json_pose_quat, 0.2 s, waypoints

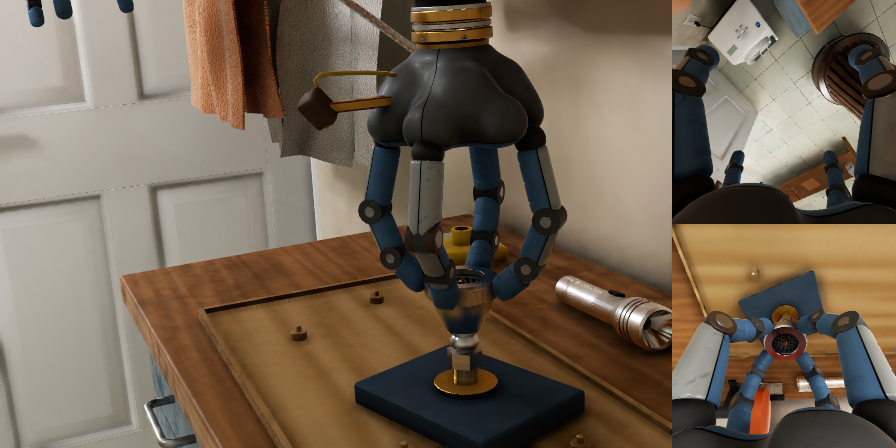R 738 -253 127, 0 0 -100, 63 77 0, 53, tips 0 -34 179, 37 0 179, 0 39 179, -35 -1 179. L 382 453 348, 7 -3 -100, 27 -96 5, 195, tips 0 110 179, 110 0 179, 0 -110 179, -110 0 179. Camera 519 -906 355, 18 95 -26, 98 -20 -7
{"right": {"position": [0.738, -0.253, 0.127], "rotation": [0.000, 0.335, 0.942, -0.002], "gripper": 0.053, "thumb": [0.000, -0.034, 0.179], "index": [0.037, 0.000, 0.179], "middle": [0.000, 0.039, 0.179], "ring": [-0.035, -0.001, 0.179]}, "left": {"position": [0.382, 0.453, 0.348], "rotation": [0.022, 0.990, 0.137, 0.030], "gripper": 0.195, "thumb": [0.000, 0.110, 0.179], "index": [0.110, 0.000, 0.179], "middle": [0.000, -0.110, 0.179], "ring": [-0.110, 0.000, 0.179]}}

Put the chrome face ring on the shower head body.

{"right": {"position": [0.738, -0.251, 0.125], "rotation": [-0.003, 0.532, 0.847, 0.001], "gripper": 0.038, "thumb": [0.000, -0.021, 0.173], "index": [0.018, 0.001, 0.171], "middle": [0.000, 0.020, 0.171], "ring": [-0.016, 0.001, 0.171]}, "left": {"rotation": [0.022, 0.990, 0.137, 0.031]}}
